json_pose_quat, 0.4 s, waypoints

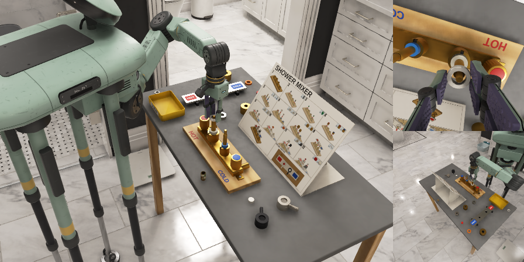R 451 -231 157, 0 0 -100, 6 100 0, 30. Base. Camera -396 -980 1022, 55 54 -64, 70 -71 0
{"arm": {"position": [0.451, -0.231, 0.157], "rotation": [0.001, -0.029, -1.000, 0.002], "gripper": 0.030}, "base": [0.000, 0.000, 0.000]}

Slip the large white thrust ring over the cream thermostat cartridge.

{"arm": {"position": [0.451, -0.231, 0.146], "gripper": 0.026}}
